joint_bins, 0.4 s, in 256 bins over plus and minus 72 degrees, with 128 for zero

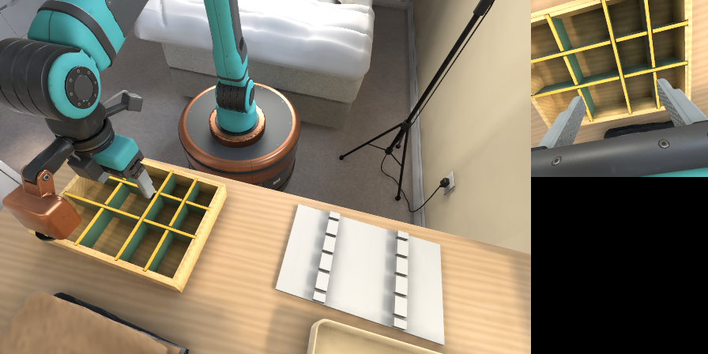R joints 7 5 94 0 80 5, 711 -74 177, 0 0 -100, 21 98 0, 88. Camera 950 201 616, -55 -4 -84, -11 99 3

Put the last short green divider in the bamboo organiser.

done
